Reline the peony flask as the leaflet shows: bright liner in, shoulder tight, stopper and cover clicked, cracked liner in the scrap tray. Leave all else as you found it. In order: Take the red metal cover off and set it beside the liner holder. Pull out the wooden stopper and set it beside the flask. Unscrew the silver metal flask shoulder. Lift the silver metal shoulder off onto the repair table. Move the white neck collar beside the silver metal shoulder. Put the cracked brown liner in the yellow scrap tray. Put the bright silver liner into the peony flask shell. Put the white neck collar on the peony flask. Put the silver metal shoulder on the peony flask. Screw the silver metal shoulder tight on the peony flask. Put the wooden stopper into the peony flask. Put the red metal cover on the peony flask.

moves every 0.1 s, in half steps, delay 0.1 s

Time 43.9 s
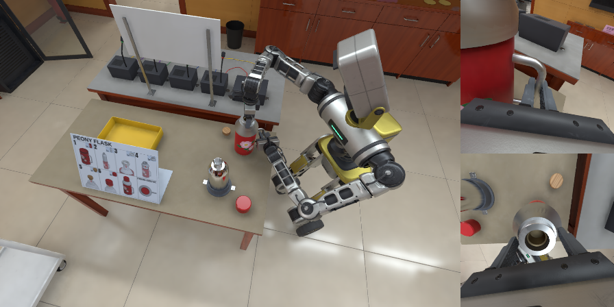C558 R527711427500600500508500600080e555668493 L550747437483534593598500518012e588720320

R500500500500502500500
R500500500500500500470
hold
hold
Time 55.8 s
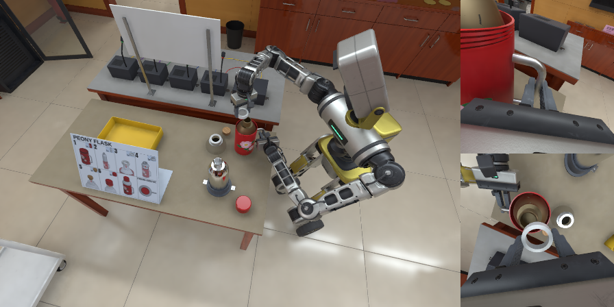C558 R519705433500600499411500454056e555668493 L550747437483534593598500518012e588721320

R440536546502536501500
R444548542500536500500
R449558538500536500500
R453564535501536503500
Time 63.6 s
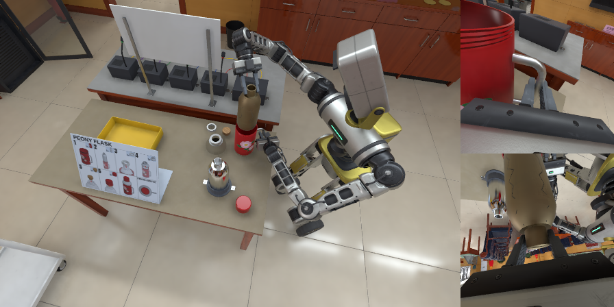C558 R528665425522567429596500529041e564668500 L550747437483534593598500518012e588721320

R502496501 L500500500500500500524
R502486501
R500476500 L501500498
R503468499 L503496490
R509462496 L505492480
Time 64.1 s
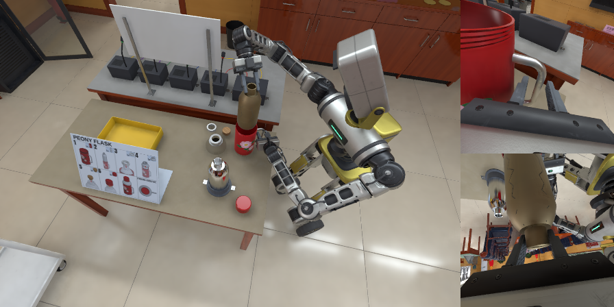C558 R528662425522567429596500529041e563667499 L550747437483534593598500518036e588721319

R524458490 L506486460
R537454487 L510480441
R544454483 L512474429
R543458485 L514472425
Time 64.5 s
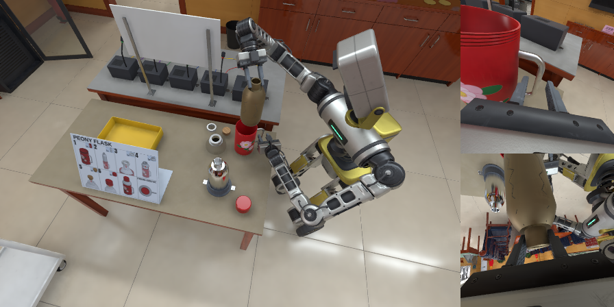C558 R532654423522567429596500529041e561664498 L552744428482534592598500519036e590719311

R531468490 L514474434
R519480495 L511478447
R508490498 L508486465
L505492480
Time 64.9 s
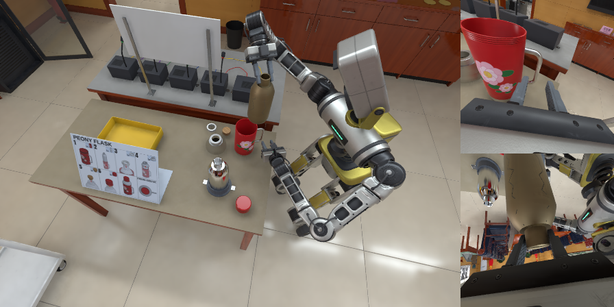C558 R539647421522567429596500529041e561662497 L554738414482534592598500519036e594716298

hold
L501500498
hold
hold
B500500501
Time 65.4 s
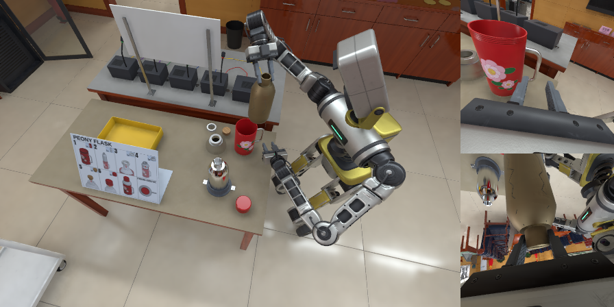C558 R540647421522567429596500529041e561662497 L555737411483534593598500518036e596715295

B500500506
B500500512
B500500519
B500500525
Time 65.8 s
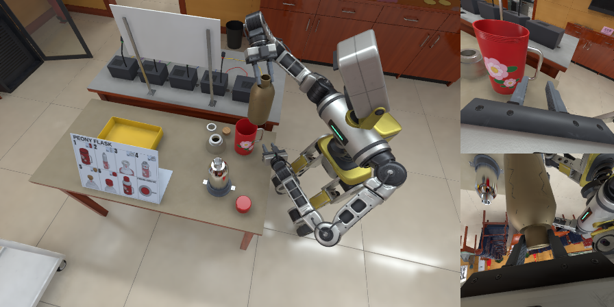C558 R539647418523567430595500531041e559662496 L555737409480534592598500521036e597715295

R501498498 L501500498 B500500532
B500500538
B500500544
B500500549
